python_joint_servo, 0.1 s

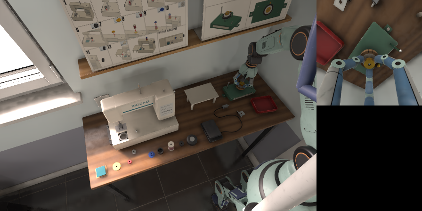R joints 14 40 92 3 40 -25, 511 -135 843, 0 0 -100, 99 14 0, 31, tips 0 -23 146, 20 12 147, -21 12 147. Torso joints 271. Base. Camera -41 505 1740, 53 -11 -84, -30 -95 -6
arm.servo_j([0.248, 0.706, 1.607, 0.059, 0.694, -0.432])
arm.gripper.move(0.031)
arm.move_thumb(0.000, -0.023, 0.146)
arm.move_index(0.020, 0.012, 0.147)
arm.move_middle(-0.021, 0.012, 0.147)
torso.move(0.271)
base.move(0.000, 0.000, 0.000)

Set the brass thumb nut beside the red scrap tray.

arm.servo_j([0.247, 0.705, 1.608, 0.058, 0.692, 0.053])
